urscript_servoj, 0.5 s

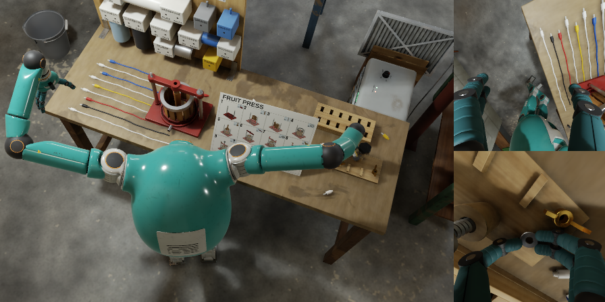R joints 84 125 -118 84 -58 52 33, 181 -726 11, 2 -4 -100, -31 95 -4, 17, tips 0 -19 130, 12 16 130, -12 15 130. L joints 105 108 -62 98 -68 113 -30, 361 470 315, 1 0 -100, 64 -77 1, 126, tips 0 75 145, 12 -74 147, -12 -74 147. Torso joints 457. Base. Camera -621 -98 1771, 44 -5 -90, -7 -100 3
servoj([1.4689, 2.1822, -2.0619, 1.4653, -1.0088, 0.9024, 0.5749]) # right
rq_move(220) # right
set_thumb([0.000, -0.019, 0.130]) # right
set_index([0.012, 0.016, 0.130]) # right
set_middle([-0.012, 0.015, 0.130]) # right
servoj([1.8400, 1.8799, -1.0860, 1.7042, -1.1878, 1.9801, -0.5158]) # left
rq_move(0) # left
set_thumb([0.000, 0.075, 0.145]) # left
set_index([0.012, -0.074, 0.147]) # left
set_middle([-0.012, -0.074, 0.147]) # left
set_torso([0.457])
set_base([0.000, 0.000, 0.0000])

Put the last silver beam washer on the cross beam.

servoj([1.4502, 2.2114, -1.9367, 1.4918, -1.0644, 0.9936, 0.6392]) # right
rq_move(250) # right
set_thumb([0.000, -0.015, 0.128]) # right
set_index([0.012, 0.013, 0.129]) # right
set_middle([-0.012, 0.012, 0.130]) # right
servoj([1.8402, 1.8790, -1.0861, 1.7034, -1.1881, 1.9803, -0.5156]) # left
set_base([0.000, 0.000, -0.0002])
